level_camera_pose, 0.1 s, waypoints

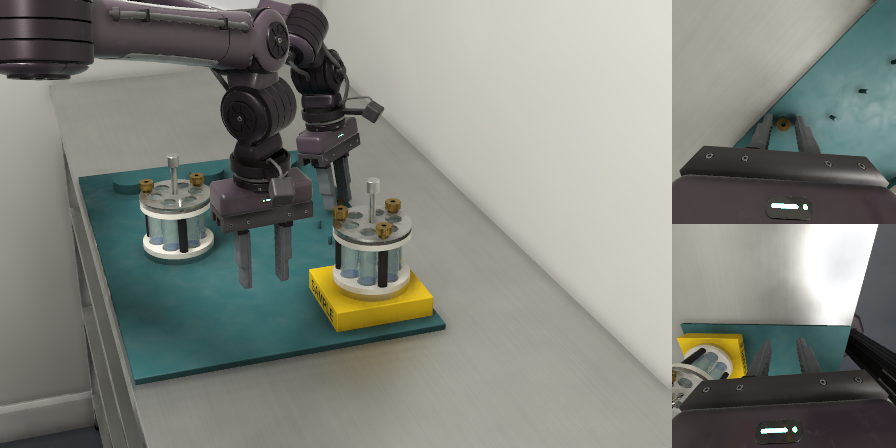R -86 616 1118, 0 100 0, -91 0 -41, 36. L 3 718 1550, 15 98 -9, -53 0 -85, 32. Base. Camera 748, 0 44 90, 100 0 0
R478654529500600500409500459036 L501679637515598491447500415032 B500500500

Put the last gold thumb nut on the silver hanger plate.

L501680638514599491446500416032
